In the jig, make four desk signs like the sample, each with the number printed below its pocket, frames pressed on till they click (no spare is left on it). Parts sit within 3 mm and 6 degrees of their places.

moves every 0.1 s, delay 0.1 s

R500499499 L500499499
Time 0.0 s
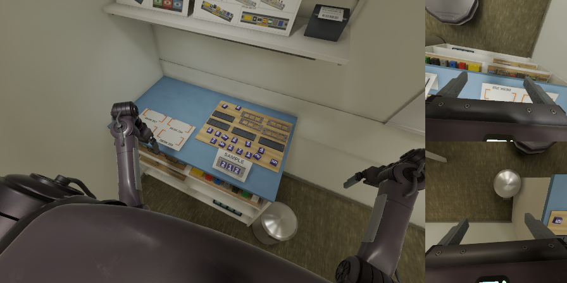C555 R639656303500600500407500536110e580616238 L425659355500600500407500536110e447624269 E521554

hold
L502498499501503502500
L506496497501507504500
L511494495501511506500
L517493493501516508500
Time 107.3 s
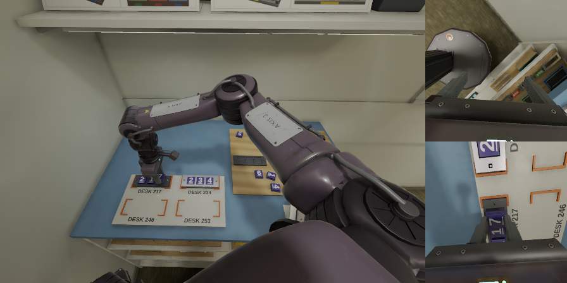C546 R447649342500600500497500400032e515554334 L448656250488599500437493578110e464618165 E466546

hold
hold
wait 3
R502500500
hold
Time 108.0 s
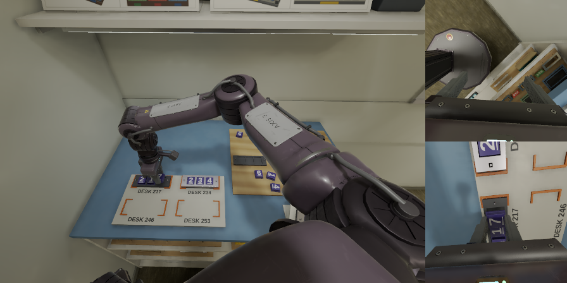C546 R446649342500600500497500400032e515554334 L448656250488599500437493578110e464618165 E466546

hold
hold
R500504499500499500500
R500509498
R500509498
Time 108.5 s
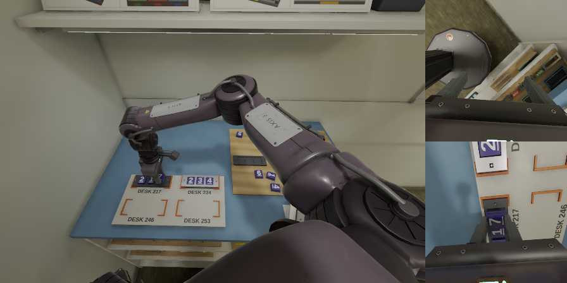C546 R447650342500600500498500400032e515554334 L448656250488599500437493578110e464618165 E466546

R500507499
R501505500
R501504499
R501502499
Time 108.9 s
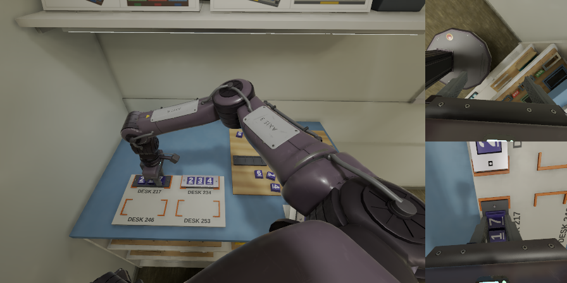C546 R447654342500600500498500400032e514556333 L448656250488599500437493578110e464618165 E466546

hold
hold
R500500500500500500510
R500500500500500500508
R501500499
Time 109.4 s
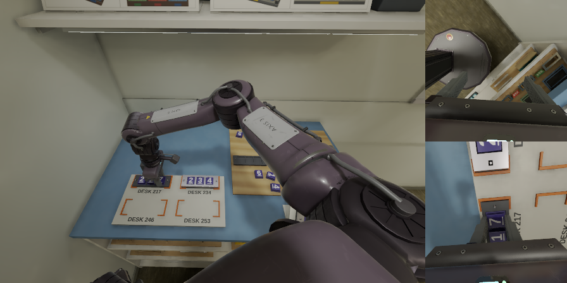C546 R446655342500600500498500400032e514557333 L448656250488599500438493578110e464618165 E466546

hold
hold
hold
R501496499
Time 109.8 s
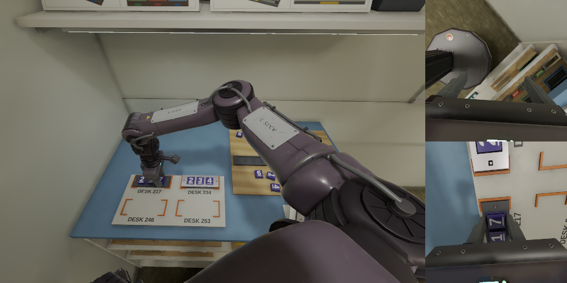C546 R447655342500600500498500400040e514557333 L448656250488599500437493578110e464618165 E466546

R501490499
R501486500
R504487501
R512488505500500500515
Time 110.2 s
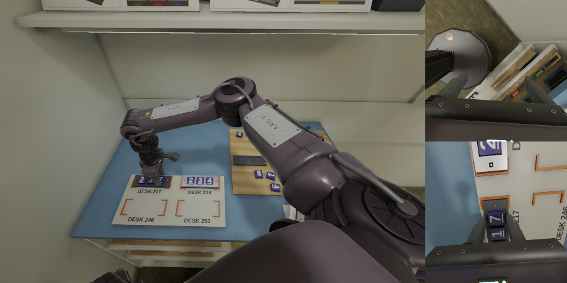C546 R447651342500600500498500400040e515555334 L448656250488599500437493578110e464618165 E466546

R524490510e521490508
R537492516501500500500
R548495521
R555498524500500499500
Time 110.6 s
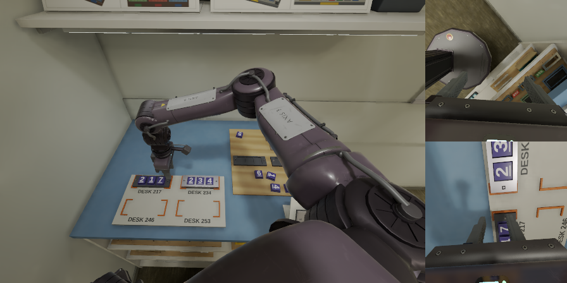C546 R459647348500600501498501400044e525551337 L448656250489599500437493578110e464618165 E466546

R557499525500500499500
R557499525501500499500e543494501
R557499525
R556499525
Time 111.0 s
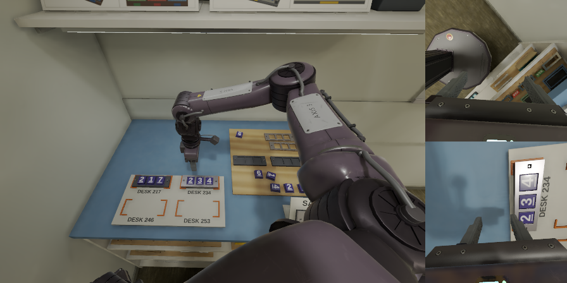C546 R484647359501600502498502400055e546549339 L448656250488599500437493578110e463617165 E466546

R557499525501500499500
R557499526
R557500525e532497490
R556499525501500498500 Le500501502
